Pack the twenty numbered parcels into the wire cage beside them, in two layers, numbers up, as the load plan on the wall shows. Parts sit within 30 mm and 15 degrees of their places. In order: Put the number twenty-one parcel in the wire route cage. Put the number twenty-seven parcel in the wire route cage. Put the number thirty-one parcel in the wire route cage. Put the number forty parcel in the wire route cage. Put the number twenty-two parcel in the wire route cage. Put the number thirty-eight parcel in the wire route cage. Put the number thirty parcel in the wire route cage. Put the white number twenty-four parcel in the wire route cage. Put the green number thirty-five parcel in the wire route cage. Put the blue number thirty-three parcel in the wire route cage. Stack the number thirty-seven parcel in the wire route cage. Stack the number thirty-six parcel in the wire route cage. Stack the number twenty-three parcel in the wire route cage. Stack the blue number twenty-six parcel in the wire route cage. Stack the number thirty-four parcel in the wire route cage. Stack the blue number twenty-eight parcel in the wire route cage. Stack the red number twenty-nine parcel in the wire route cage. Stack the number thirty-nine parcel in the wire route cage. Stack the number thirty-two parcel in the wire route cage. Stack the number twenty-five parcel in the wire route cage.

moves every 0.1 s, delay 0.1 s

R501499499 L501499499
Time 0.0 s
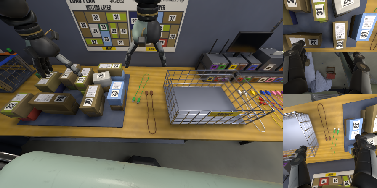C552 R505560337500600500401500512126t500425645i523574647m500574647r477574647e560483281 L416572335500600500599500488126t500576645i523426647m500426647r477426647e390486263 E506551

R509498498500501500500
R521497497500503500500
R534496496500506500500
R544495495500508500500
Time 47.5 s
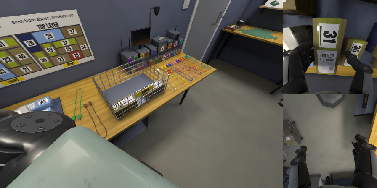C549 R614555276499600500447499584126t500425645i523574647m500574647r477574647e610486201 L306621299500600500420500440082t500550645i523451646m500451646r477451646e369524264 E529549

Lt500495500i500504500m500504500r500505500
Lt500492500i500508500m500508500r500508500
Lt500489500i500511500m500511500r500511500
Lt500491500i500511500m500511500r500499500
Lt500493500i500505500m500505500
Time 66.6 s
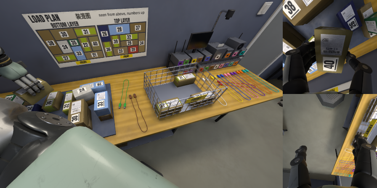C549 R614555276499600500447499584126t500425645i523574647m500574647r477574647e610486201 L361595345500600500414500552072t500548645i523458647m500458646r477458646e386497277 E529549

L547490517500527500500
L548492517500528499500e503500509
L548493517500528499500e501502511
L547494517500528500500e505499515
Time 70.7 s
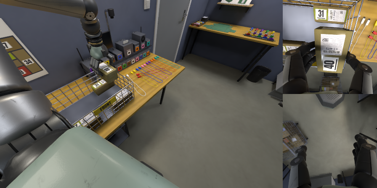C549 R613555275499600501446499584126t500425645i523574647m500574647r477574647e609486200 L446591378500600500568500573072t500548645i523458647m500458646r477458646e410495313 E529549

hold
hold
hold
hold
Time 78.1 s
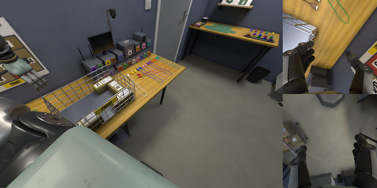C549 R614555276499600500447499584126t500425645i523574647m500574647r477574647e610486201 L345597352492600503404491525086t500553645i523449647m500449647r477449646e381506283 E529549

L459508487499476495500
L471512491500481496500
L484513495500487497500
L493508497500494499500
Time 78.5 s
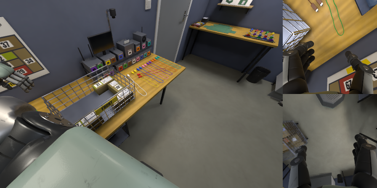C549 R614555276499600500447499584126t500425645i523574647m500574647r477574647e610486201 L330601348500600500400500493086t500553645i523449647m500449647r477449646e379514290 E529549

hold
L501498498
hold
hold
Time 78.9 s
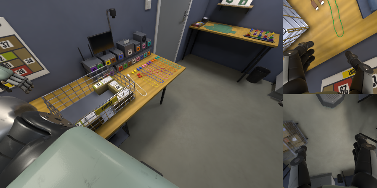C549 R614555276499600500447499585126t500425645i523574647m500574647r477574647e610486201 L329603347500600500401500490086t500553645i523449647m500449647r477449646e379514290 E529549

hold
hold
L501499499
L501499499
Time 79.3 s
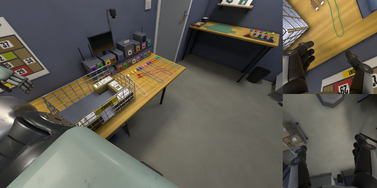C549 R614555276499600500447499584126t500425645i523574647m500574647r477574647e610486201 L329603347500600500401500490086t500553645i523449647m500449647r477449646e379514290 E529549

hold
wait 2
B496501506
B489502517
B481504530
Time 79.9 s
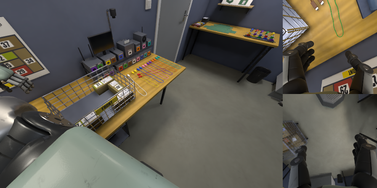C549 R614556276499600500447499585126t500425645i523574647m500574647r477574647e609486201 L329603347499600500401499490086t500553645i523449647m500449647r477449646e377514288 E529549

B473506541
B466507551
B461507559
B456507567
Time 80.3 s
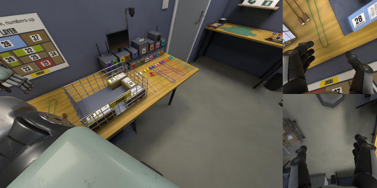C549 R613555276499600500447499584126t500425645i523574647m500574647r477574647e609486201 L329603347500600500401500490086t500553645i523449647m500449647r477449646e375514285 E529549

B454508572
B453508573
B451508576
B451508574
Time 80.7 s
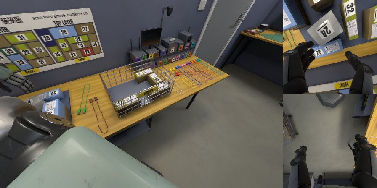C549 R614555276499600500447499585126t500425645i523574647m500574647r477574647e609486202 L329603347500600500401500490086t500553645i523449647m500449647r477449646e375514284 E529549

B453508572
B457508567
B463507559
B467506551
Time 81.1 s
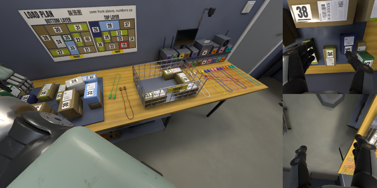C549 R614555276500600501447499585126t500425645i523574647m500574647r477574647e610486203 L329603348500600500401500490086t500553645i523449647m500449647r477449646e377514287 E529549

B474505541
B481504529
B489502518
hold
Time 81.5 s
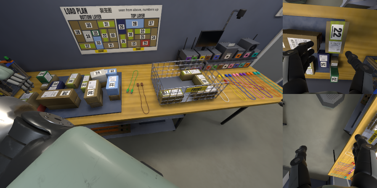C549 R614555276499600500447499585126t500425645i523574647m500574647r477574647e611486202 L329603348500600500401500490086t500553645i523449647m500449647r477449646e379514290 E529549

hold
hold
hold
hold
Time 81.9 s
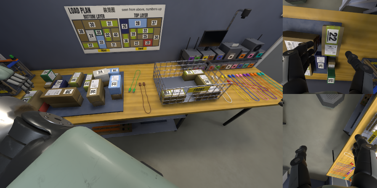C549 R614556276499600500447499585126t500425645i523574647m500574647r477574647e610486201 L329603348500600500401500490086t500553645i523449647m500449647r477449646e378514290 E529549

hold
hold
hold
hold
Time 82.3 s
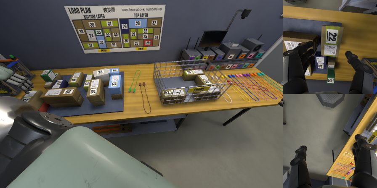C549 R614555276499600500447499584126t500425645i523574647m500574647r477574647e610486201 L329603348500600500401500490086t500553645i523449647m500449647r477449646e379514290 E529549

hold
L498508497t500502500i500498500m500498500r500498500
L495517496500501500500t500503500i500497500m500497500r500497500
L496525497r500497500
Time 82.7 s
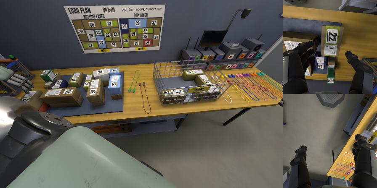C549 R614555276499600500447499585126t500425645i523574647m500574647r477574647e610486201 L328606347500600500400500490087t500553645i523448647m500448647r477448646e378517290 E529549

L498529497
L500527499
L501523499
L501517498
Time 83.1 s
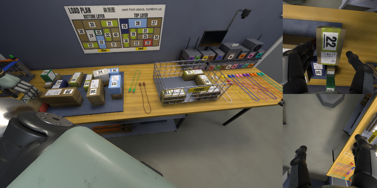C549 R614555276499600500447499584126t500425645i523574647m500574647r477574647e610486201 L327618347500600500400500491091t500555645i523447647m500447647r477446646e375523291 E529549

L500512498
hold
L501501499
hold
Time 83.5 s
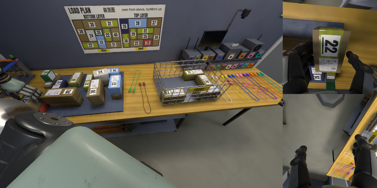C549 R614555276499600500447499585126t500425645i523574647m500574647r477574647e610486201 L327623347500600500400500491091t500555645i523446647m500446647r477446646e374525291 E529549

hold
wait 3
L500498498
hold
L500499498
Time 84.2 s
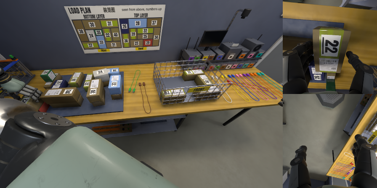C549 R614555276499600500447499584126t500425645i523574647m500574647r477574647e610486201 L327622347500600500400500491091t500555645i523446647m500446647r477446646e374524290 E529549

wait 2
Lt500495500i500503500m500503500r500504500
Lt500491500i500507500m500507500r500507500
Lt500488500i500510500m500510500r500511500
Li500511500m500511500r500511500
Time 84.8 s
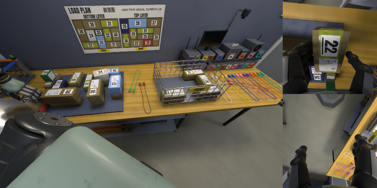C549 R614555276499600500447499584126t500425645i523574647m500574647r477574647e610486201 L327623346500600500400500491082t500550645i523450647m500450647r477451646e374525290 E529549

Li500505500m500505500r500505500
Lt500503500i500501500m500501500r500501500
Lt500497500i500502500m500502500r500502500
Lt500490500i500505500m500505500r500505500
L500491499t500488499r500506500
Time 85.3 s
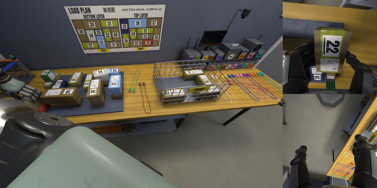C549 R614555276499600500447499585126t500425645i523574647m500574647r477574647e610486201 L327623347500600500400500491076t500548645i523455647m500455647r477455646e374525291 E529549

L500478499t500485499i500509500m500509500r500510500
L504463499500499500500m500509500
L510452500500496500500i500510499m500510499r500510499
L520452503500492499500i500509499
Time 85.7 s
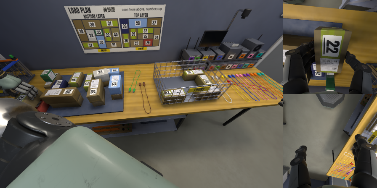C549 R614555276499600500447499584126t500425645i523574647m500574647r477574647e611486201 L329612347500600500401500489072t500547645i523456647m500456647r477457647e377517289 E529549

L533459506500489499500
L542467509500487500500e510476490
L547475510500486500500e510478491
L550482510500486499500e511481494
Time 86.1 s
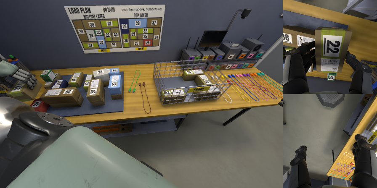C549 R614555276499600500447499585126t500425645i523574647m500574647r477574647e610486201 L343595350499600500404499472072t500547645i523457647m500457647r477457646e381507285 E529549

L552487511500486499500e508487496
L552491511500486499500e506490499
L553495512500486499500e506492502
L553498512500486499500e504498505
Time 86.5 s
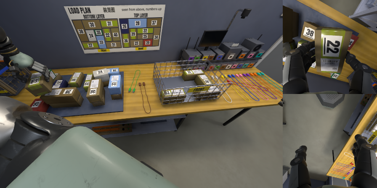C549 R614555276499600500447499585126t500425645i523574647m500574647r477574647e610486201 L366591356500600500412500452072t500547645i523457647m500457647r477457646e384502284 E529549

L554498512501486499500e505497508
L552498511501486499500e508495510
L548498510500487499500e507498513
L541499508500489499500
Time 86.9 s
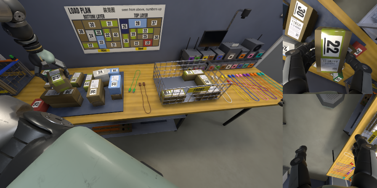C549 R614555276499600500447499584126t500425645i523574647m500574647r477574647e610486201 L389590361500600500424500435072t500547645i523457647m500457647r477457646e387500288 E529549

L530499506500492500500
L518499503500495500500
L508498500
hold
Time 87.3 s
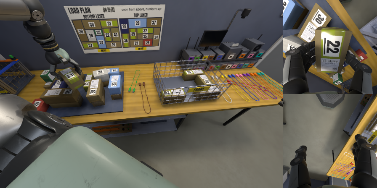C549 R614555276499600500447499584126t500425645i523574647m500574647r477574647e610486201 L400591364500600500431500427072t500547645i523457647m500457647r477457646e388501291 E529549

hold
hold
B502499497
B508494489
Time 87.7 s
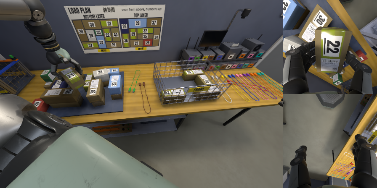C549 R614555276499600500447499584126t500425645i523574647m500574647r477574647e610486201 L400591364500600500431500427072t500547645i523457647m500457647r477457646e388501292 E529549

B516488477
B525482464
B533476454
B539470444
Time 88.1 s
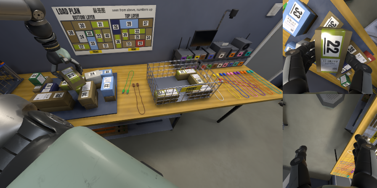C549 R615555276500600500447499585126t500425645i523574647m500574647r477574647e614486200 L401591364501600500431500427072t500547645i523457647m500457646r477457646e393501295 E529549

B544466436
B547463430
B550460426
B551460424
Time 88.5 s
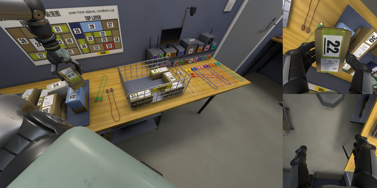C549 R614555276499600500447499585126t500425645i523574647m500574647r477574647e613486199 L401591364500600500431500427072t500547645i523457647m500457646r477457646e394501295 E529549

B551460424
B549461426
B547463431
B543466437
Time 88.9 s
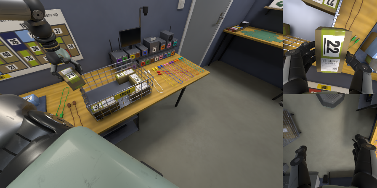C549 R614555276499600500447499585126t500425645i523574647m500574647r477574647e612486198 L400591363500600499431500427072t500547645i523457647m500457646r477457646e392501294 E529549

B537471445
B530478456
B523484467
B514490479
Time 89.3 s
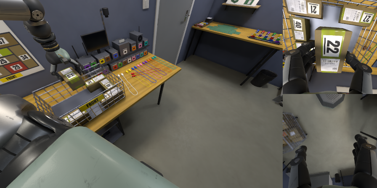C549 R613555275499600500447499584126t500425645i523574647m500574647r477574647e609486199 L400590363500600500431500427072t500547645i523457647m500457646r477457646e388501292 E529549

B506495491
hold
hold
hold
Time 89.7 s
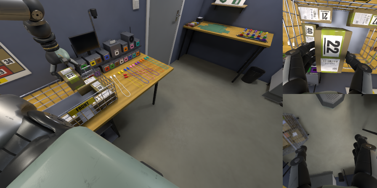C549 R613555276499600501446499584126t500425645i523574647m500574647r477574647e610486200 L400590363500600500431500427072t500547645i523457647m500457646r477457646e387501291 E529549

hold
hold
hold
hold
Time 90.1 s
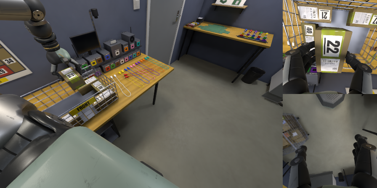C549 R614555276499600500447499584126t500425645i523574647m500574647r477574647e610486201 L400591364500600500431500427072t500547645i523457647m500457646r477457646e388501291 E529549

hold
hold
L503512500
L506526501
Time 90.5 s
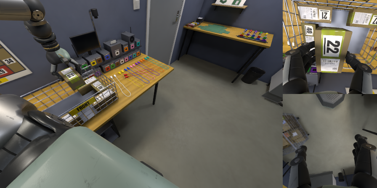C549 R614555276499600500447499584126t500425645i523574647m500574647r477574647e610486201 L400591364500600500431500427072t500547645i523457647m500457646r477457646e387502292 E529549

L506540500499500500500
L504548500
L502549499
L502545499
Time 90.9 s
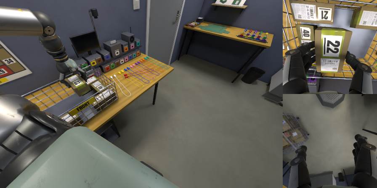C549 R614555276499600500447499584126t500425645i523574647m500574647r477574647e610486201 L402610364500600498431499427072t500547645i523457647m500457646r477457646e383513298 E529549

L501541498
L500535499
L500529499e499515510
L501524499
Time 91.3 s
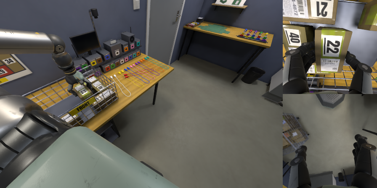C549 R614555276499600500447499584126t500425645i523574647m500574647r477574647e610486201 L403628364500600499431499427072t500547645i523457647m500457646r477457646e381521303 E529549

L501517498
L500511498
hold
L500500498
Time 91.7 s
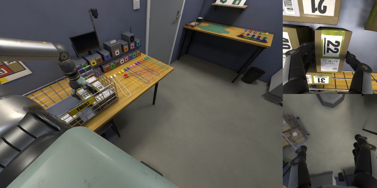C549 R614555276499600500447499585126t500425645i523574647m500574647r477574647e610486201 L403635364500600499431499427072t500547645i523457647m500457646r477457646e381525304 E529549

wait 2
Lt500493500i500504500m500504500r500504500
Lt500500501i500501500m500500501r500500501
Lt500501500i500499500m500499500r500499500
Li500499500
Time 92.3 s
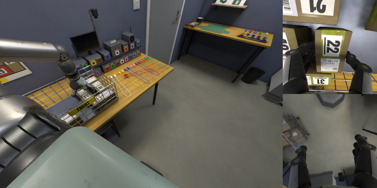C549 R614555276499600500447499584126t500425645i523574647m500574647r477574647e610486201 L403635364500600499431499427076t500550645i523456647m500456647r477456647e381525304 E529549

L500499499t500500499i500499500m500499500r500499500
Li500499500m500499500r500499500
Lt500502500i500497500m500497500r500497500
Lt500503500
hold
Lt500501500i500498500m500498500r500497500
L501496500502500499500t500499500m500498500r500498500
L503491502506500496500
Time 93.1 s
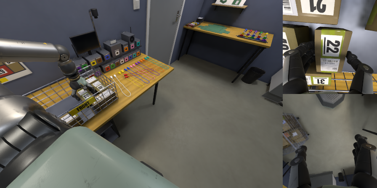C549 R614555276499600500447499584126t500425645i523574647m500574647r477574647e610486201 L403635364501600499431500427081t500552645i523452647m500453647r477452647e381524304 E529549

L504489504510500493500
L505490505512501490500
L507493506510501490500t500498500
L508496507506500494500
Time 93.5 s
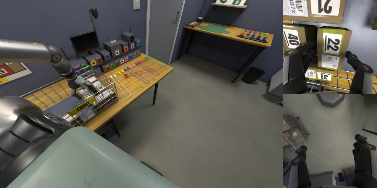C549 R614555276499600500447499584126t500425645i523574647m500574647r477574647e610486201 L405632367512598514432518429082t500552645i523452647m500452647r477452647e378520295 E529549

L507498506503500497500
L505499503t500498500
L502499500
hold
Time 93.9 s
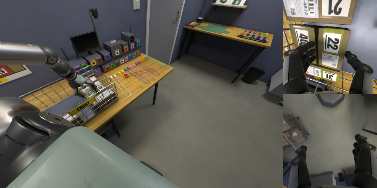C549 R614555276499600500447499584126t500425645i523574647m500574647r477574647e610486201 L407631370516597517433524430081t500551645i523452647m500452647r477452647e377521295 E529549

hold
hold
L498496496t500503500i500497500m500497500r500497500
L496491494
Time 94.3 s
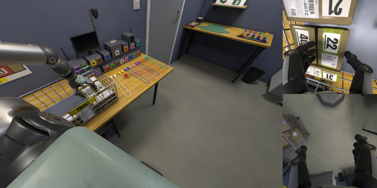C549 R614555276499600500447499585126t500425645i523574647m500574647r477574647e610486201 L407631370516597517433524430080t500550645i523452647m500451647r477452647e377520294 E529549

L496484493
L495478494500499500500
L494471495500497501500
L492466496499494501500
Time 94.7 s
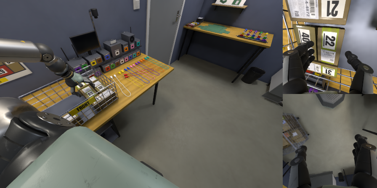C549 R614555276499600500447499584126t500425645i523574647m500574647r477574647e610486201 L405624368516597518434524429086t500552645i523449647m500449647r477449647e378515289 E529549

L481465494497487502500
L468468492495481503500
L459474490494478503500
L454479490494476503500
